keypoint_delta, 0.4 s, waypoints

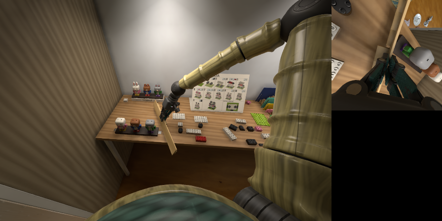R -20 537 537, -41 90 -14, -86 -43 -27, 5. Base. Head -16 41. Camera 1376, 0 66 75, 100 0 0

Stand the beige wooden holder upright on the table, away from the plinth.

R466478542539510506547521501 B500500500 E501500
